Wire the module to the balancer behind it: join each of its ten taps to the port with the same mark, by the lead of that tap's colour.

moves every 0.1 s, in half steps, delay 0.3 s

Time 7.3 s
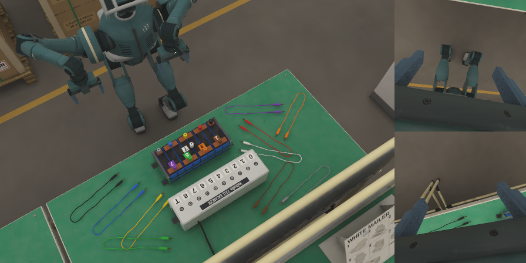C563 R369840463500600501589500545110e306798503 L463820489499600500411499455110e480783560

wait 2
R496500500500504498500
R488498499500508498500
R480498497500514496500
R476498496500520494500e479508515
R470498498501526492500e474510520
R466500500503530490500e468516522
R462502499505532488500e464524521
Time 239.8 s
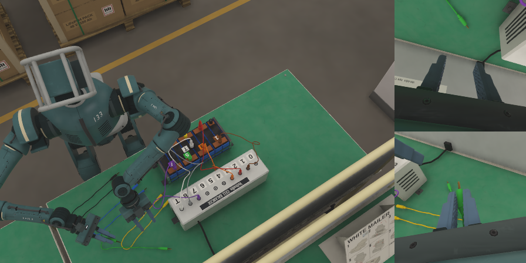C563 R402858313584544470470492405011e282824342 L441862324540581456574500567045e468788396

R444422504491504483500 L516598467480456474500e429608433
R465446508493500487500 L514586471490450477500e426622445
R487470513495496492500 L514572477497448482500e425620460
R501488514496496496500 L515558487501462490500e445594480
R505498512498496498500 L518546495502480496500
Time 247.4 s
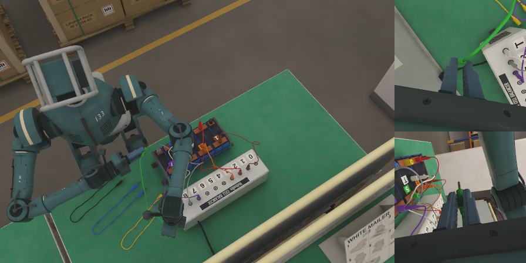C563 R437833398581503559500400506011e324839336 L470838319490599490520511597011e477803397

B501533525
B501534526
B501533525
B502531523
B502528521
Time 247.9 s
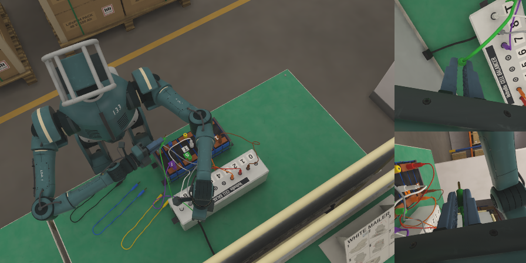C563 R457833410575503566499400506011e350839338 L496838335491599489511512599011e497803413

B501523518
B500518514
B500511509
B501505504
hold
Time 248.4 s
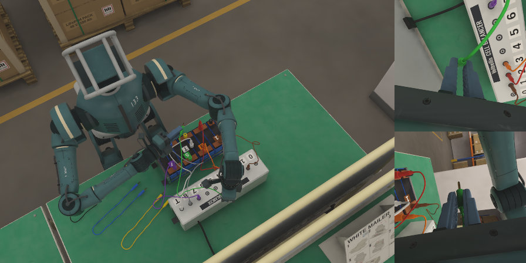C563 R473833422570503571499400506011e371839342 L518838349491599489504512599011e512803427

hold
hold
hold
hold
R496494500481488507500 L502490502500500504500
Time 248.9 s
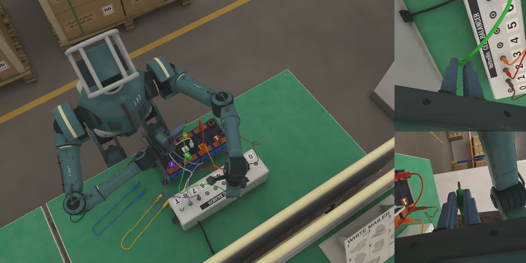C563 R474833423569503572499400506011e373839342 L519838350492599489503511599011e513803428

R492486501461476513500 L502478506497500508500
R492478503441472516500 L501470510497500512500
R492476503427474515500 L503466514497500514500
R494476498419486512500 L501464516497500516500
R499482492415500510500e527322548 L495468520497502518500
R506500476417512504500e513330565 L484480525500504522500
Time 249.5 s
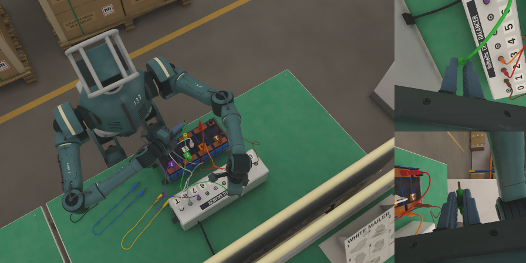C563 R473830423555534576503408539011e380816342 L520833352485598487502513599011e514801429

R513522461420524500500e508350581 L474498532504506526500
R520554449424536501500 L463530535506508530500
R524576446432542501500 L459560537508510533500
R521582453448540502500 L463588539514516531500
R515582465464536503500 L469606538520520526500
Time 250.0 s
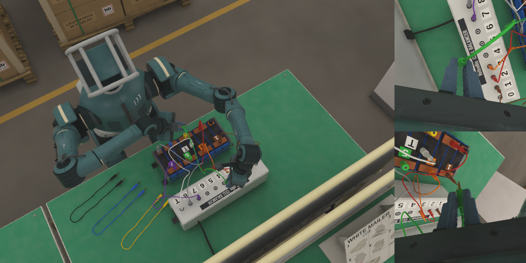C563 R474832417555580524516462591011e386774361 L516829359465593488503514599011e518804435

R510588477478526502500 L478614528519518517500
R507590488488516501500 L486610521513514511500
R502574496496508502500e546522525 L493586512
R500550500 L498556504502502500500
R498526502500500500500 L498526502
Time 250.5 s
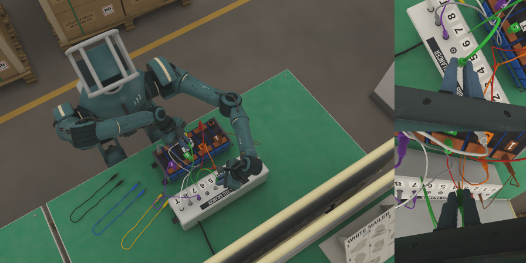C563 R478855407552582475545499589011e403768381 L507855368444583507515502599011e521821436

hold
R500500500 L502500500500500500500
hold
hold
hold
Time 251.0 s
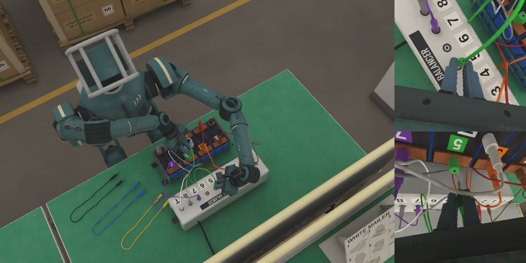C563 R478865407551582473547500588011e407771383 L507865369443582510517500598011e522825437

hold
L498498498
hold
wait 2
R492508501e501506492 L500510502
R486516501e503514486 L500518502
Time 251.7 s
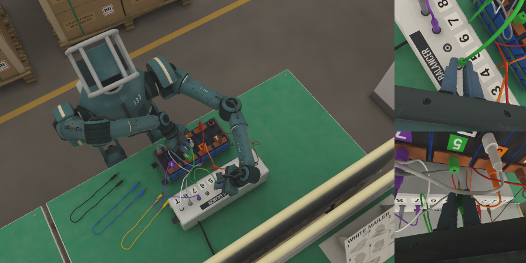C563 R478865407551582473547500588011e407771383 L507865369443582510517500598011e521825437

R490518499e505518482 L502518502
R496514500e507518484 L502514500
R498512500 L500512500
R500510500 L500510500
R500512500
R500510500 L498504500
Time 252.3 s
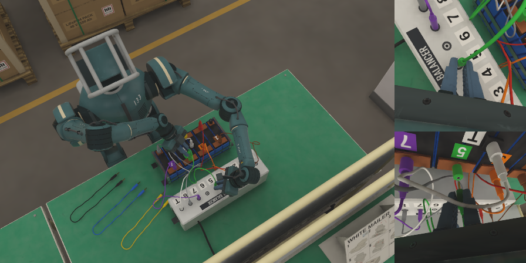C563 R476868407551582473547500588011e409775379 L507869369443582510517500598011e522826437

R500506500
hold
hold
R500510498e505512492 L498510500
R500518498e509522487 L498520500
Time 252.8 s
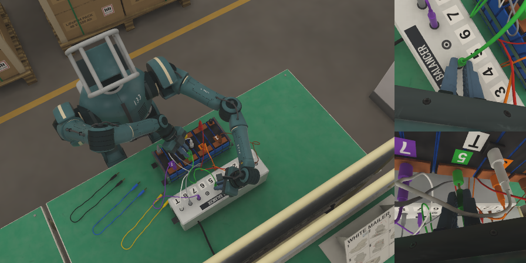C563 R476870407551582473547500588011e410776380 L507870369444582510517500598011e522827437

R500524498e511528485 L498528500
R500526498e511530485 L498530500
R500528498e511530487 L498532500
R500534498e511532487 L498538500
Re509524491 L498532500
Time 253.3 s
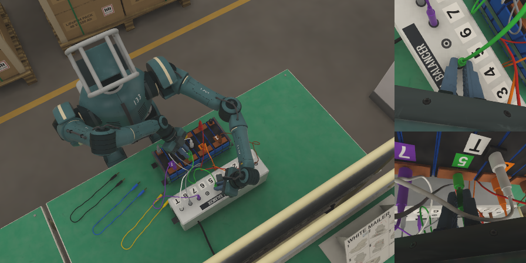C563 R476873407552581473547500588011e411780377 L507872370443582510517500598011e521828437

R498528498
hold
hold
hold
hold
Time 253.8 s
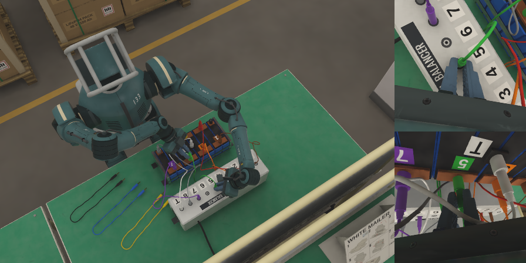C563 R477874407553580472547500588011e412783375 L507873370443581509517501598011e521829437

hold
hold
R498516498 L498518500
R498504498 L498506500
R498500498 L498500500
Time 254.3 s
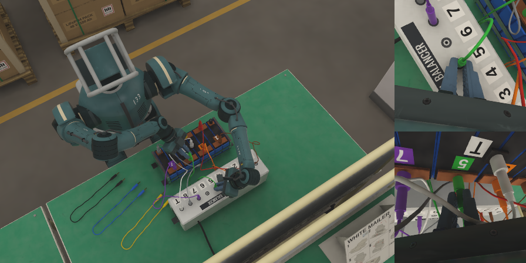C563 R477874407553580472547500588011e412783375 L507873370442581509517501598011e521829437

R498496498 L498498500
hold
hold
hold
R498496498498502502510 L498498500500500500510
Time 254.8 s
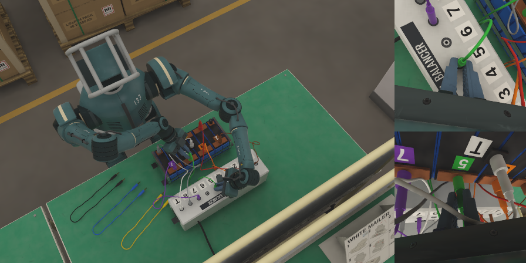C563 R477874407551582474547499588011e411783374 L507873369443582510517500598011e521828437

hold
R498500502500500500500
R500502502
R494490504 L510488499
R479466513 L524466496
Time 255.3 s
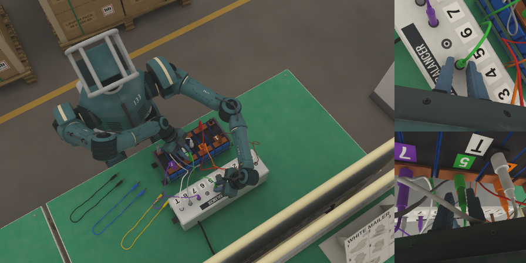C563 R476873407551582473547500588021e411782375 L506873369443582510518500598021e521828437

R469442514504502504500 L537450487496500496500
R471424508511506511500 L544444473491500487500
R482424495523516520524 L541454461483504479524
R500434478534526529500 L527474454476512472500
R506444474542534535500 L517478459474522470500
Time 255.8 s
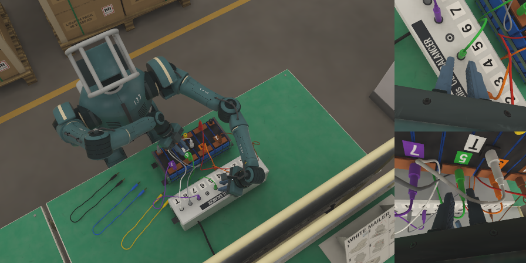C563 R471861409547585475549499587021e404775373 L514863366447584507517502598021e520822433

R497450480542540535500 L512462473478532470500
R487462489540546533500 L507446486484538475500
R482478493538548531500 L500442498489544479500
R484496495536544527500 L496452504493542485500
R490508495531534520500 L495470508495532490500
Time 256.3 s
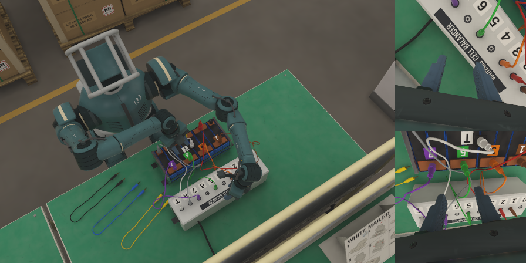C563 R470846404515599498577490563045e399779365 L519852358470595498542515590045e517813430

R496512496521520514500 L498486506496520494500
L500494504
R500502500502502502500
L498500500500500500500
hold
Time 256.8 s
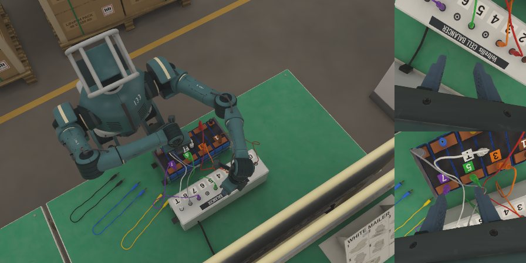C563 R468847403500598519592493539045e400786360 L518845359479598500565514575045e516808431

B500498496
B498494486
B496489472
B494484457
B492479445
B491476437
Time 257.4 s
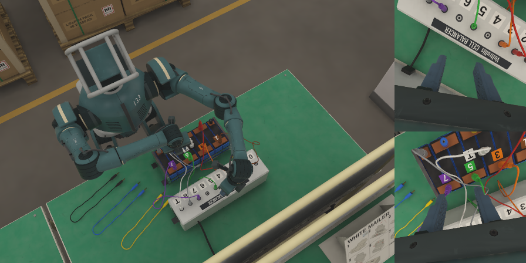C563 R465847400500598519593493536045e393786360 L514845355479598501567514573045e513808425

B490474431
L500500500 B490473429
B490473430
B490475434
B491478441
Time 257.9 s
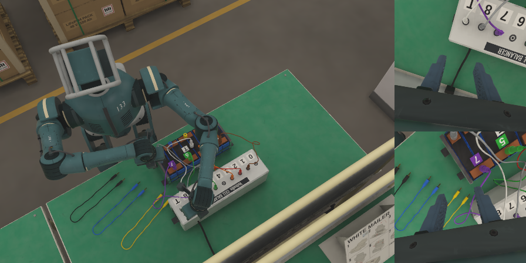C563 R437847385504598519599493514045e357786362 L474845330480598506582514556045e488808397

B493482452
B496487466
B498493480
hold
hold
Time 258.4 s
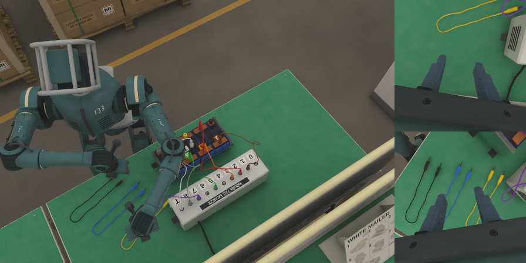C563 R407846377509598517599493492045e326786371 L432845315482598510592513537045e462808378

hold
hold
hold
hold
hold
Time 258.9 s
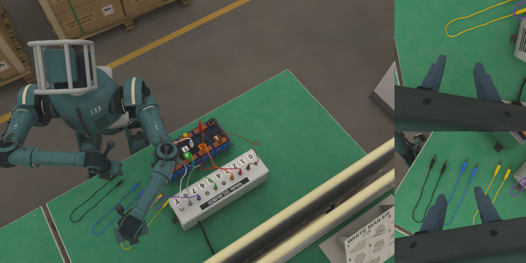C563 R405847376509598517599493490045e325786372 L428845314482598510593514535045e461808378

R498526498514510499500 L499504510496522498500
R496552496530522496500 L497510518492546493500
R494574494541532493500 L494516524488564493500
R494584494547536489500 L492518527486576495500
R498590494549538487500 L492516531484582499500
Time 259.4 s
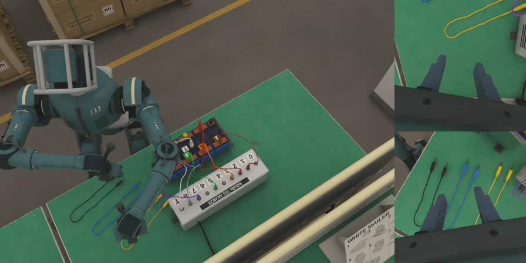C563 R405852376511596527598494481045e324792369 L428846316486598510597512519045e462809378

R502590494547538483500e457602483 L490516531484582501500
R508594497543536481500 L486518533486580503500
R514598499537534481500 L481520535488580505500
R522600508531528482500 L479518535489574507500
R527596516523522486500 L482516531491564507500
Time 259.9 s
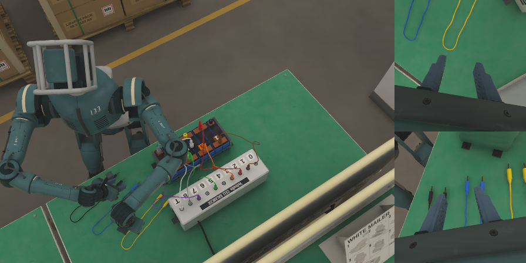C563 R405876375538573557585498447045e313819363 L425851324492600503584508446045e471812383

R525574520511512491500 L488510521494542506500
R517548517502504496500 L493506512498522504500
R509522509 L498502506500510502500
hold
hold
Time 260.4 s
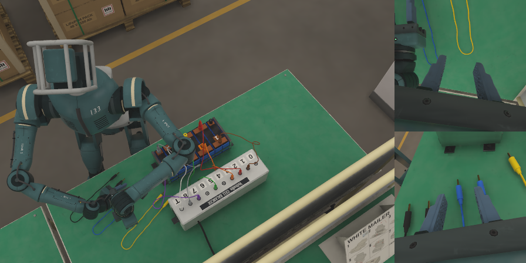C563 R411898379555557561574500433045e312842366 L421854331488599500547506412045e476816386

hold
R500500500
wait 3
R507514517500500500490 L502500500
R514528531500500500482
R514532527e516514503
R509524517
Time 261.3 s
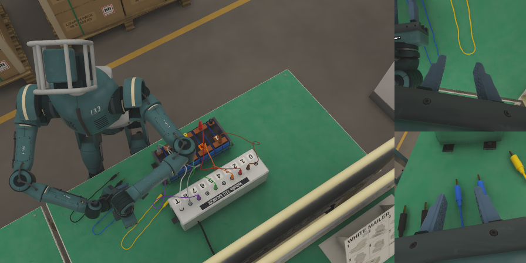C563 R412899379555558561574500433045e313843367 L421854331488599500546506411045e476816386

R504518506
R502512502
R502510498500502500471
hold
hold
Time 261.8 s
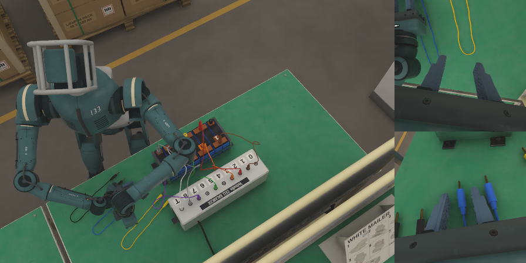C563 R414904385555557561575500433027e315846367 L421854332488599500546506411045e476816386

hold
L500500498
hold
hold
hold
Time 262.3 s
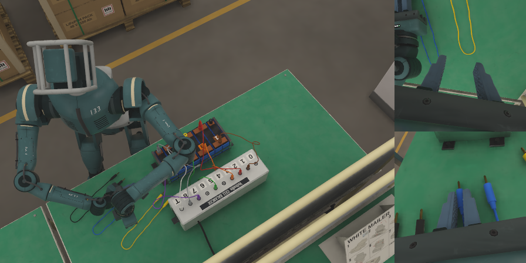C563 R414904384555556561574500433011e315846368 L421854331488599500546506411045e476816386

R494488502 L504512500503514484500
R484466501 L506524498504532466500
R464452495498502500500 L506530494503546452500
R444458494498504498500 L508534495500554444500e448466472
R432470495498506498500 L509534491494560443500e457464481
R426480499498508498500 L509532489492564447500e465476485
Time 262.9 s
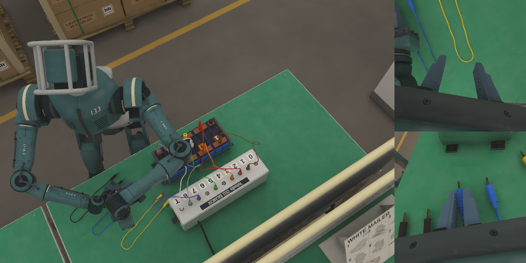C563 R410899384556558560574500432011e310841366 L422859331510599503527500404045e469814381

R429486505498508498500 L509530489487568455500e484494493
R439488512500506496500 L507528488485572461500e504496502
R453488517500506496500 L502528494484574471500
R460488521500506496500 L496526498485576479500
R468488522500506496500 L490524505491580487500e554508530
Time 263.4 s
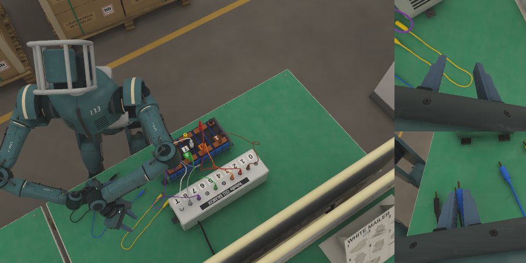C563 R392893385561557555568496427011e288836369 L424867328548584473463492407045e462809378

R475488518500504496500 L483522515498582496500e567512541
R477490514500502498500 L478520528510580505500
R481494513 L475518538522578508500
R483496509 L474516548536572505500
R486496505502498502500 L478516557546568501500
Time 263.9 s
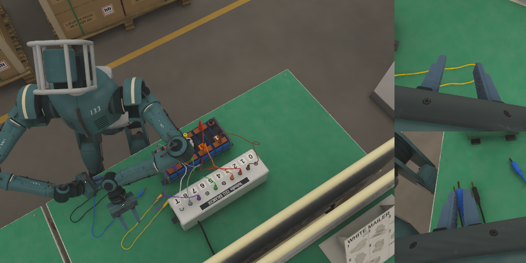C563 R383890389566555552565494424011e277834375 L421874331521578441409493459045e477810387

R488494505 L483518563552562496500
R492494505500498502500 L491518566559558488500
R494496506 L495520566563552483500
R494496504500498502500 L499520564564548477500
R496494504 L504524562566544471500
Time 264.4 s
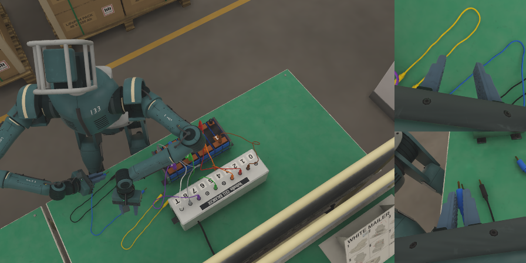C563 R379888391564555553566495425011e274833376 L416879347494597477402498517045e484808394

R496494504500498500500 L506526557567538465500
R496496504500498500500 L505526548565534461500
R498494504 L505530542565532457500e384526440
R498494504498498502500e502486496 L509540541561526456500e383542449
R496494504 L511548537553522458500
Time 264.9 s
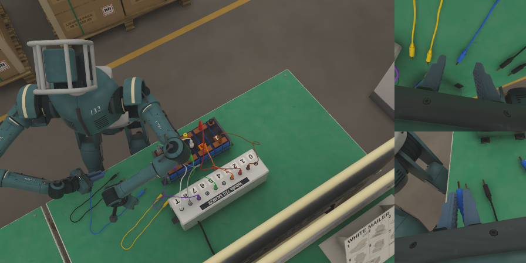C563 R378887393563556554567496426011e273832376 L416885362523590536416501554045e465811379

R498496504500498502500 L514548531534514470500
R498498504 L515538521515508485500
R500498502 L511520511504502494500
L504508504
L500502500
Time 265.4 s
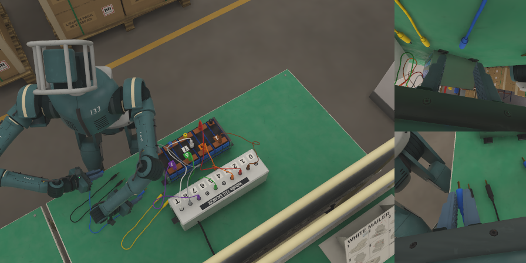C563 R377886394561557554568496427011e273829376 L419896371555558560426500568045e443824371

hold
L500502500500500500490
L506516506
L511530515500498502486
L511532513
L506526506
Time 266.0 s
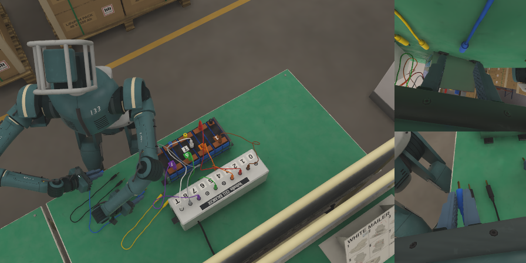C563 R377885394561557554568496427011e273829376 L420898372555557560426500568036e443826371

R500500500 L502518504
L500512502
hold
L500508500500500500474
hold
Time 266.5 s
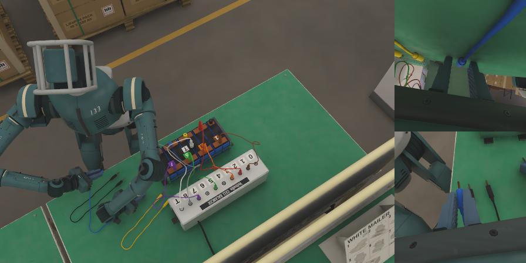C563 R377885394561557554568496427011e273829376 L422904374555558561426500567027e444829372

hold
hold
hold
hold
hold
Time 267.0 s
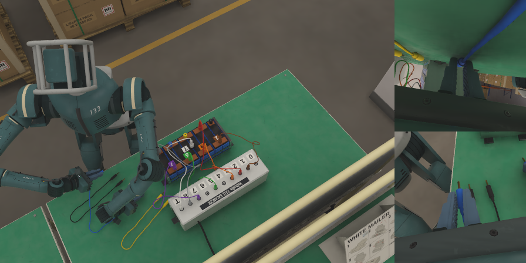C563 R377885394561557554568496427011e273829376 L422904374555557561426500567011e444829372

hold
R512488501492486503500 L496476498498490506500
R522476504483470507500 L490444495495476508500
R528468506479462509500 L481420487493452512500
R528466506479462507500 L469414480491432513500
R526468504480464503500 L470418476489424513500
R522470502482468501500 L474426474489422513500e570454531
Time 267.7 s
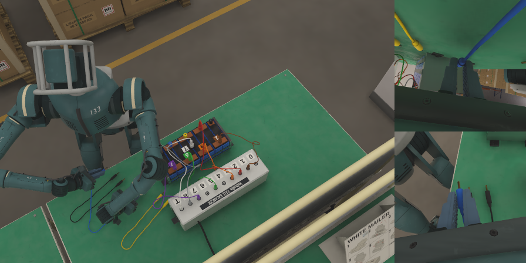C563 R381881394549565558580492441011e282824370 L419894373539562568414498552011e451823373

R522470504482470501500 L480430472487422511500e573454539
R522468504482470499500 L486430471487422507500e575458547
R522466506482470497500e551464492 L498426470492422505500
R524462504482470497500 L508424471494422504500
R524458506480468495500 L520422469494422504500
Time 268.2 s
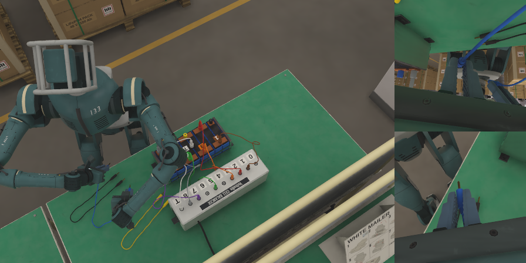C563 R387873395530576557595485471011e297815365 L413873365480572567402490482011e471811383

R524456506480466493500 L532420468494422502500
R524450506479466490500 L542418467496422498500
R524446508479464488500 L549420465498422496500
R522444508481464489500 L555424464498422494500e544480585
R521442510481462489500 L559430460497422490500e531478574
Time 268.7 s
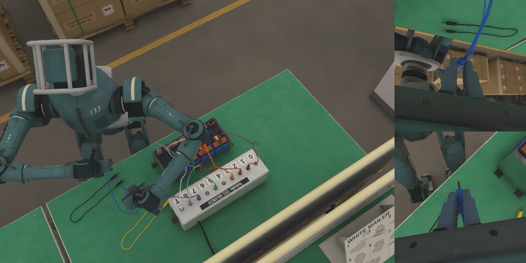C563 R394861397518585549597477505011e309806365 L420851357440574531441485421011e491804404

R519440511481462487500e527462510 L559436456499422484500e520478558
R517438511481464485500e521462512 L561442454501424480500e509474539
R515440509483464483500e517470511 L561450454506424476500e496466522
R515444511483464483500 L559458456510424475500e485456507
R513448509483464483500 L557468458514426473500e476448492
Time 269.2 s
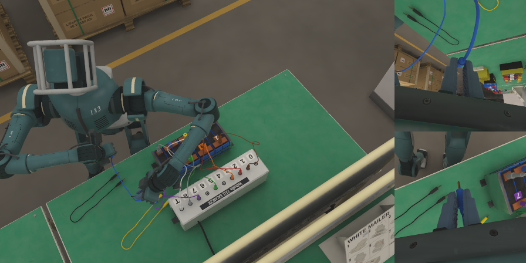C563 R399845399514591538585470543011e317796367 L436832346443581485507486401011e498798421

R513454509485466483500 L553476464518430475500
R512466507489472485500 L540486471518440479500e472466472
R510478505491480487500 L528492480513456485500e478480474
R506488502494490494500 L515498491509476493500
R502496502498496498500
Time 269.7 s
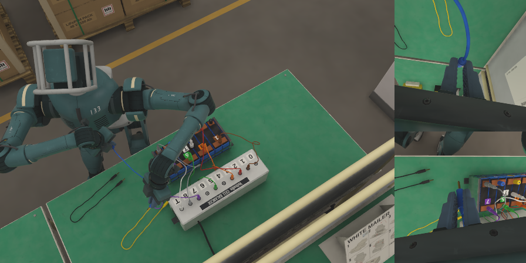C563 R403832402518594530562466571011e320791369 L450824335480593471564490424011e492786418

hold
hold
hold
hold
B499502501
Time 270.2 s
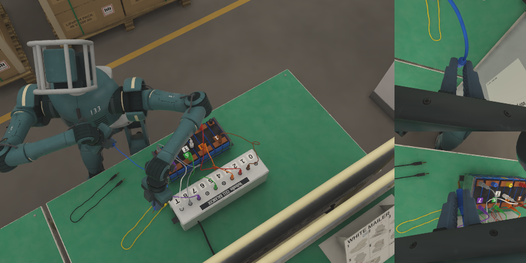C563 R404830402519594528557466575011e321790369 L452824334486595473572491431011e491785416

B498507503
B495514506
B492521509
B490526512
B488530514
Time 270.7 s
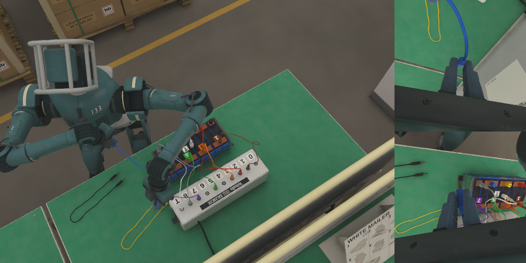C563 R407830403519594529556465575011e324790370 L456824336486595473572491431011e494785419

B487532515
B487533515
B488532514
B489529513
B491524511
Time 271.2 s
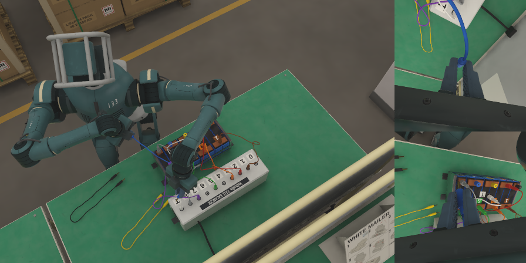C563 R426830413518594529552466578011e345790375 L478824349487595472576491435011e512785433

R498500500 B493518508
B496511505
hold
hold
hold
